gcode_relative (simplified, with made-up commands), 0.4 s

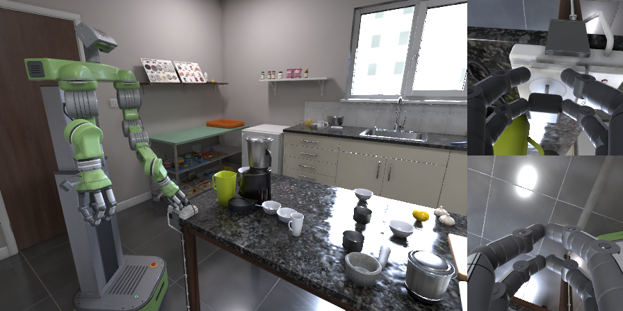R 341 -573 255, 12 -16 -98, -96 24 -15, 0, tips 18 -6 146, 18 7 146, -18 7 146, -18 -6 146. L 433 -109 65, 32 30 -90, -82 57 -10, 29, tips 18 22 146, 18 -22 147, -18 -25 147, -18 25 147. Base. Camera 791 -1184 628, -7 96 -27, 100 7 -1

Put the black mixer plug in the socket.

T2 G91 G1 X0.3 Y0.5 Z-0.1 A-2.3 B1.0 C-0.5 S29.2
T2 M100 (middle) 0.0 2.0 -1.0
T2 M100 (ring) 0.0 -2.1 -2.0
